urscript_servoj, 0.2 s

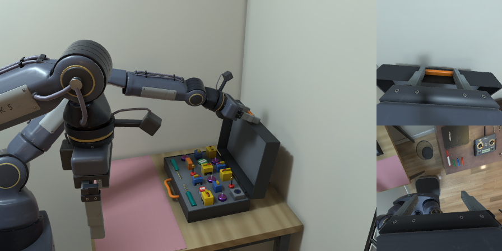R joints -81 16 -85 66 -5 111 -5, 367 -254 1255, 0 0 -100, 0 -100 0, 110. L joints 13 45 5 55 -39 17 17, 792 392 1065, 87 15 -47, 17 -99 0, 70. Torso joints 478. Base. Camera 444 -771 1669, 10 87 -47, 99 -12 0
servoj([-1.4167, 0.2741, -1.4824, 1.1522, -0.0809, 1.9419, -0.0895]) # right
rq_move(0) # right
servoj([0.2230, 0.7775, 0.0870, 0.9637, -0.6720, 0.2925, 0.2905]) # left
rq_move(93) # left
set_torso([0.478])
set_base([0.000, 0.000, 0.0000])

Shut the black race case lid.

servoj([-1.4210, 0.2727, -1.4842, 1.1528, -0.0824, 1.9423, -0.0880]) # right
servoj([0.2150, 0.7035, 0.0815, 1.0511, -0.6651, 0.3378, 0.2920]) # left
rq_move(109) # left
set_base([0.000, 0.000, 0.0001])
